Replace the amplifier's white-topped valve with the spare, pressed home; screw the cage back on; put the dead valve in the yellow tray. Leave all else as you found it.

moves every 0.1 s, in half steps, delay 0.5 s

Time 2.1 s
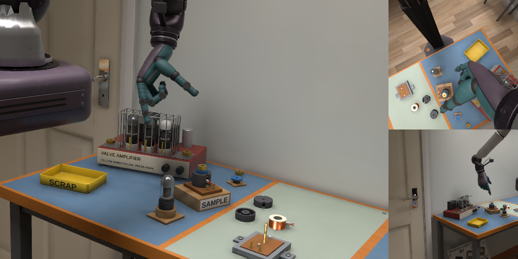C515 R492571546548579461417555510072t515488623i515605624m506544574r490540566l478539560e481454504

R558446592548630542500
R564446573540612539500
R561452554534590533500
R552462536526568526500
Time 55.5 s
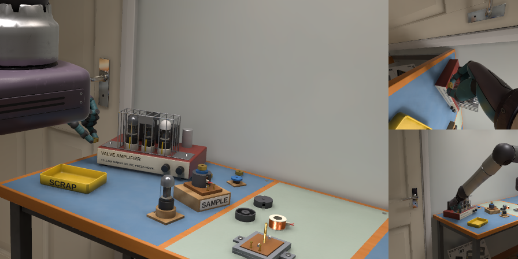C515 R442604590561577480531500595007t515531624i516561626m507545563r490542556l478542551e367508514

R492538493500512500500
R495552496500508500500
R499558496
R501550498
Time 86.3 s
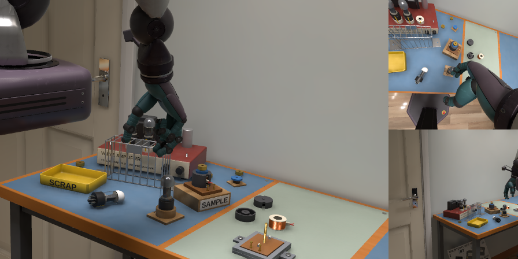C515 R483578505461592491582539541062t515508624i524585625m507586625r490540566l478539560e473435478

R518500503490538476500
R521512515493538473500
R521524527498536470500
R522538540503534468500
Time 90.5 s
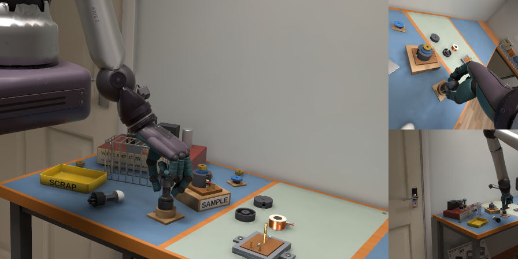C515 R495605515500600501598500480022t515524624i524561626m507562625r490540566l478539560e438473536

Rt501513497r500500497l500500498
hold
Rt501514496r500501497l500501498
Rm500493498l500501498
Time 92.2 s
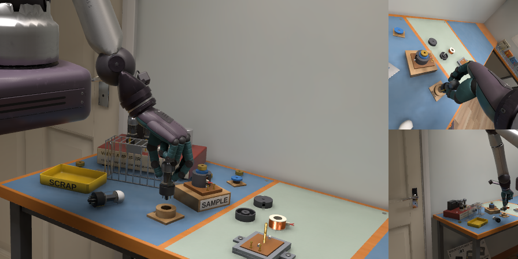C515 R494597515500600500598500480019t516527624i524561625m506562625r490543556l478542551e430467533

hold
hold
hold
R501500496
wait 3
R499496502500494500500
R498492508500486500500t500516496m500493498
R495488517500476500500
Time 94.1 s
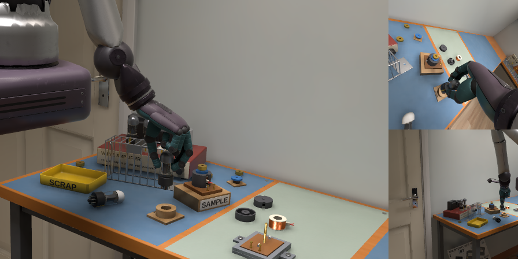C515 R493593522500600499600500507019t515527624i524561625m506562626r490543556l478542551e438458527

R493474550502452501500
R493474550500452500500m500492496
R493474552500452500500
R494474555500452500500
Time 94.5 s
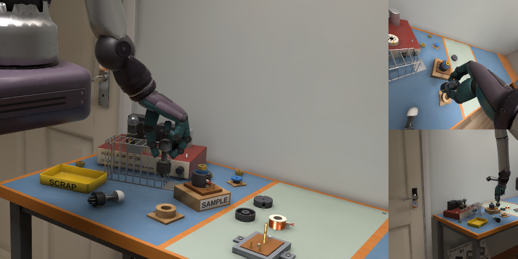C515 R491589530500600499594500534019t515527624i524561625m506562626r490543556l478542551e443452522

R494474555500452500500
R495472557502450501500
R495472557502452501500t502518495i498492498m500491497
R497472560502452501500
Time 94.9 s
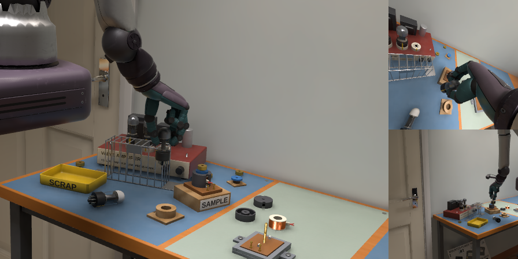C515 R490584539500600499579500561019t515527624i524561625m506562625r490543556l478542551e448448516

R496474561500452500500
R496474563499452502500i499491497m499491496
R498474564499452502500
R500472565502452501500
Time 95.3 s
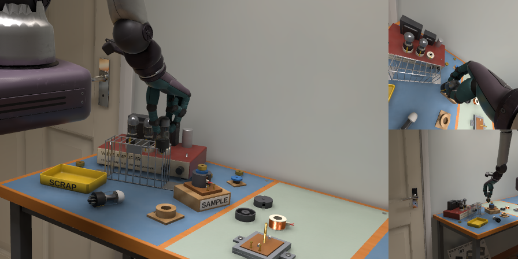C515 R489580549500600499559500581019t515527624i524561625m506562625r490543556l478542551e455444510

R499472566502452501500
R498474568502452501500
R501474567500454500500
R504474564502458501500
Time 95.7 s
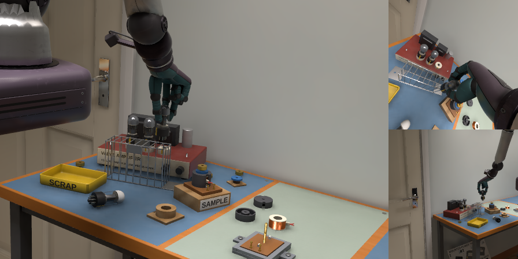C515 R488577559500600499538501592019t515527624i524561625m506562625r490543556l478542551e466443503

R504474556502464501500
R503476547504470501500
R500482535502476501500
R498490529502482501500
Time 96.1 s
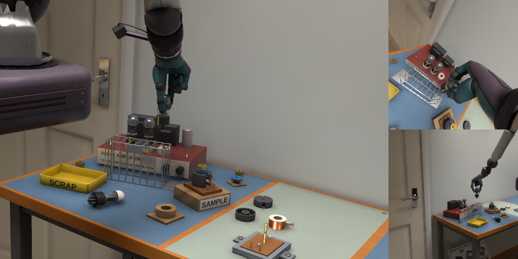C515 R488573570500600498511502599019t515527624i524561625m506562625r489543556l478542551e485449493

R499506525502484501500
R499524525502484501500e535564508
R499552518e532568518
R498574512500492500500e523564528
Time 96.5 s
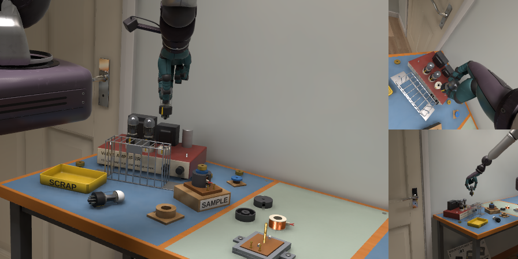C515 R489570579501600499491501600019t515527624i524561625m506562625r489543556l478542551e501462485

R499584504
R498580499
R499564498
R499546498
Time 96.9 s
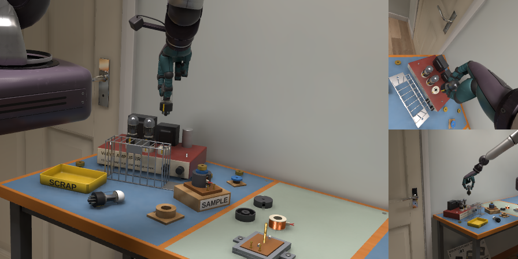C515 R489571584501600499481501598019t515527624i524561625m506562625r489543556l478542551e507471485

R499524498
hold
hold
hold
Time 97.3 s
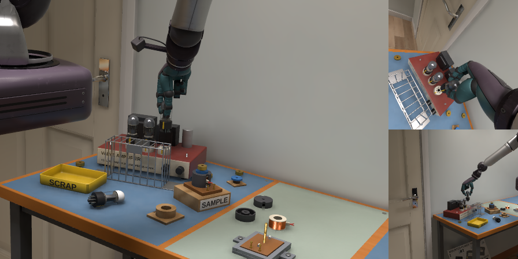C515 R489585585500600499479501598019t515527624i524561625m506562625r489543556l478542551e509479490

hold
hold
hold
hold
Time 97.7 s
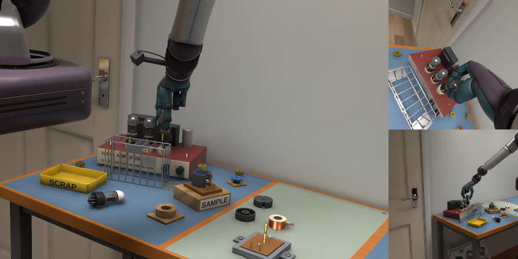C515 R489589585501600499479501598019t515527624i524561625m506562625r489543556l478542551e509481492

hold
hold
hold
R498498499
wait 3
R501500498
R501502498502502501500
R501504498
R501506498
R499508498
R499510498
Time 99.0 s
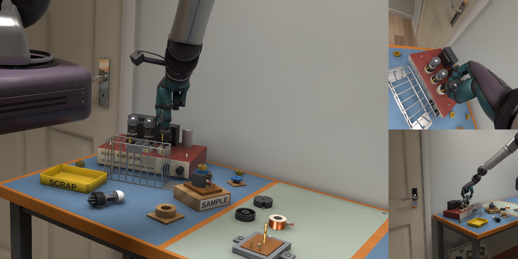C515 R489589585501600499479501598019t515527624i524561625m506562625r489543556l478542551e508481492

R499510498
R499510498
R499510498
R499510498
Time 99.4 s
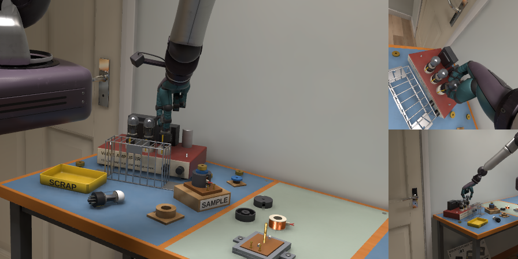C515 R489590585500600500480500598019t515527624i524561625m506562625r489543556l478542551e508481493

hold
R501504498
hold
hold
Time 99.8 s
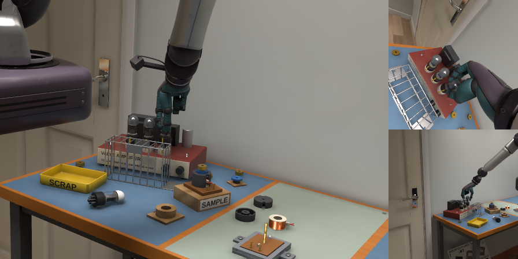C515 R489592585500600500480500598019t515527624i524561625m506562625r490543556l478542551e508482493

R499498498
hold
Rt503527490i497486495m500487494
Rt504533486i497483493m500484492
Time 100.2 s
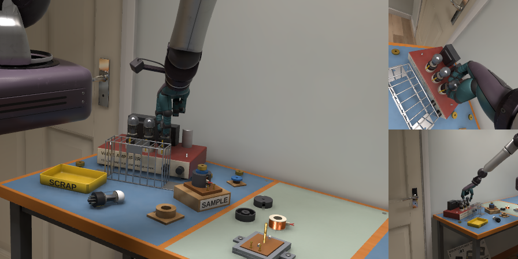C515 R489594585500600500480500598019t515527624i524561625m506562625r489543556l478542551e508483494

R499500498t504535486i497482493m499482492
R499502498
R499506498i496482493
R501508498
R501512498
R501514498
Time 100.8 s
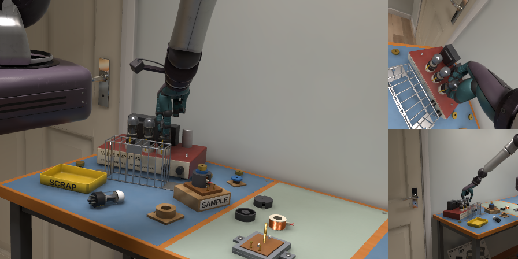C515 R489593585500600500480500598018t515528624i524560625m507562625r489543556l478542551e508483494

R501518498
R501524498
R501528496
R499532496
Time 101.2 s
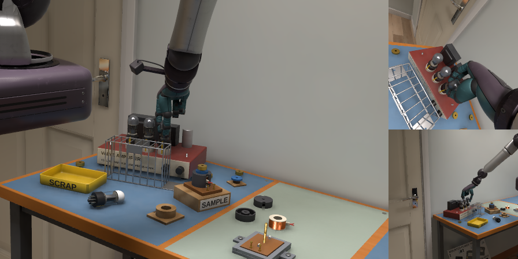C515 R489594585500600500480500598018t515527624i523560625m505561625r489543556l478542551e508483494

R501532498
R499500502500500500500
R501500498
hold
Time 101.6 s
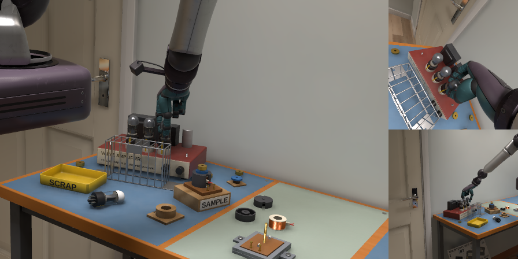C515 R489595586500600500480500598018t515527624i523559625m505560625r489543556l478542551e508484495

hold
R500502500500500500500
hold
hold
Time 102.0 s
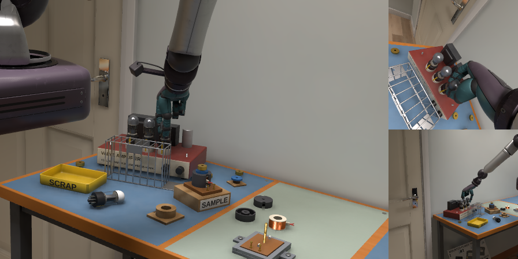C515 R489595585501600500480500598018t515527624i523559625m505560625r489543556l478542551e508484495

R501500498
R501494498
R501492498
hold
hold
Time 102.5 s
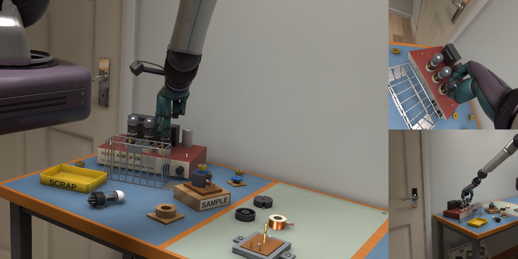C515 R489595586500600500480500598018t515526624i523559625m505560625r489543556l478542551e508484495

hold
hold
hold
hold
R499498498
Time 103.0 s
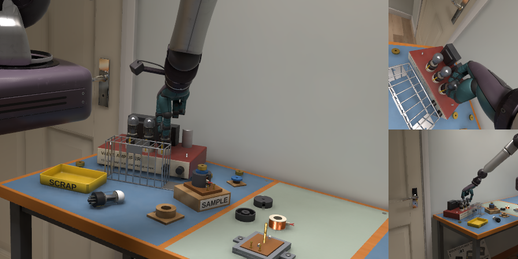C515 R489594585500600500480500598018t515527624i523559625m505560625r489543556l478542551e508483494

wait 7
Rt503530489i498485494m500486493
R501496498t501513497i499494498m500494497
R501494498t500499500i500501500m500501500
Rt500497500i500503500m500503500
Rt500496500i500505500m500505500
Rt500488499i500516499m500516499r500498504l501498502
Rt500477499i500526500m501525500r500499503l501498503
Rt500483500r500498507l501498506
Rt500491500r500500504
Rr500500504
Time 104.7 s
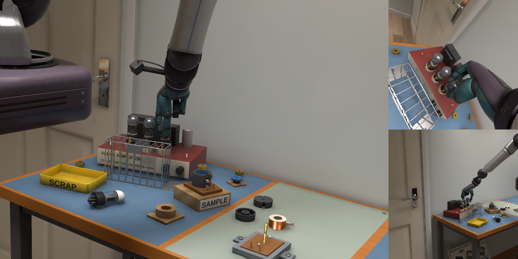C515 R489594586500600500480500598023t515524625i523562625m505562625r489543556l478542551e508483494

Rr500500502l500500502
R499498498r500500502l500500502
R499496498r500500502
R499484498
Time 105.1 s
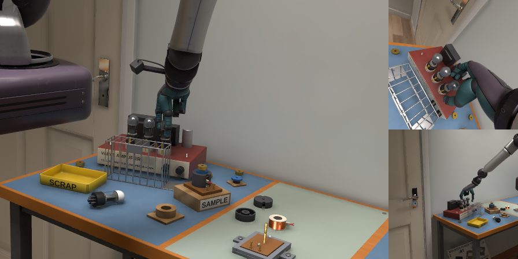C515 R489594586500600500480500598067t515505624i523587625m506586625r490541561l479539555e508483494

R499468498r500499501
R501444498l501500501
R499426498r500499501
R499424498
R495438494502502501500
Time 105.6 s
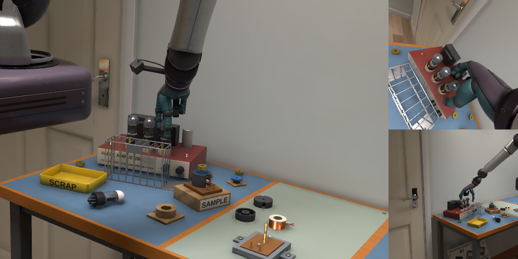C515 R489594585500600500480500598068t515505624i523588625m506588625r490541565l478539559e508482494

R493462489504506499500
R488482484506510500500
R477502472509518498500
R468512461511526497500
